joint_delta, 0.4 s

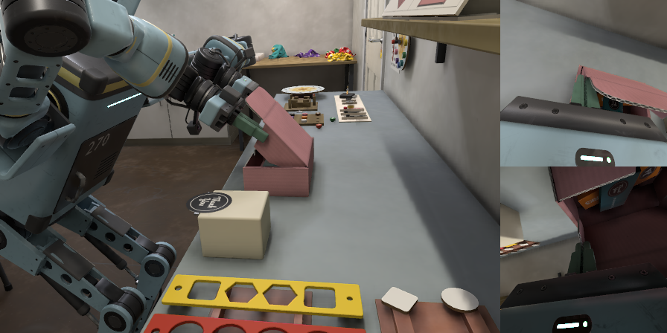R joints 163 30 -122 131 -129 73 115, 548 -126 134, 82 -1 -57, 4 100 4, 2. L joints 134 26 -91 124 44 -97 99, 551 66 137, 83 2 -56, 5 -100 3, 2. Torso joints 275. Base. Camera 687 -851 349, -21 91 -36, 98 20 -7

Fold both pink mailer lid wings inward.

R481524556454589492402518 L510498532451584512455518 B500500500
